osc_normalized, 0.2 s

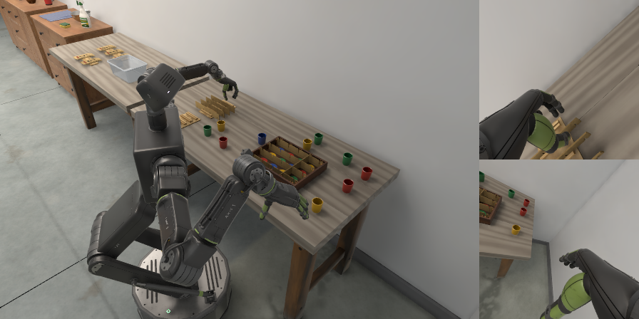R 348 -430 293, 0 0 -100, 100 0 0, 96, tips 15 -12 123, 21 106 124, 4 106 125, -13 107 122, -28 104 102. L 407 662 107, 0 -5 -100, -94 -35 2, 36, tips 15 -21 124, 24 -73 125, 6 -72 125, -10 -40 66, -22 -39 59. Base. Camera 88 -1054 1012, 17 77 -62, 98 -22 0

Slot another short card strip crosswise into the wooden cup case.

[0.000, 0.000, 0.000, 0.000, 0.000, 0.000, -1.00, 0.000, 0.000, 0.000, 0.000, 0.000, 0.000, 0.000, 0.000, 0.000, 0.000, 0.000, 0.000, 0.000, 0.000, 0.000, -0.120, 0.258, -0.022, 0.035, -0.005, 0.134, 0.24, 0.000, 0.000, 0.000, 0.000, 0.000, 0.000, 0.000, 0.000, 0.000, 0.000, 0.000, 0.000, 0.000, 0.000, 0.000, 0.000, 0.000, 0.000]
